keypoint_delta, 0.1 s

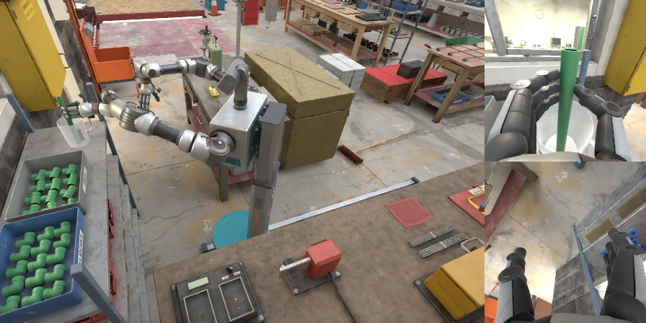R -523 842 1435, 0 100 0, -32 0 -95, 126, tips 0 -75 145, 23 74 147, 0 74 147, -23 74 147. L -881 738 1193, -100 0 -4, -4 0 100, 19, tips 0 21 144, 23 -15 146, 0 -15 146, -23 -15 146. Base. Camera 1143, 3 67 75, 100 -4 0

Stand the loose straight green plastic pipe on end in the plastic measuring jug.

R499500500 L500500500501500487500500515t500494497i500504499m500504499r500504498 B500500500
